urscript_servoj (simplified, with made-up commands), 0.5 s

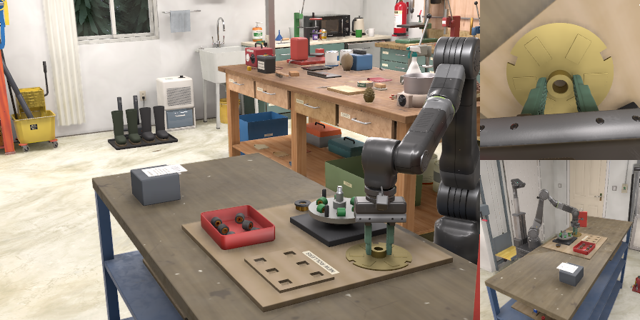R joints -36 25 86 0 68 -30, 469 213 1113, 0 0 -100, 91 -42 0, 35. Torso joints 527. Base. Camera 1196 1336 1705, -32 -91 -27, -94 34 -3
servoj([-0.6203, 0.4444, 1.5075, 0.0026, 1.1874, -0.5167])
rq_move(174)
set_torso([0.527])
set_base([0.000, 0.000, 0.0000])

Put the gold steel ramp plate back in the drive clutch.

servoj([-0.6148, 0.3952, 1.4352, 0.0022, 1.3136, -0.5652])
rq_move(255)
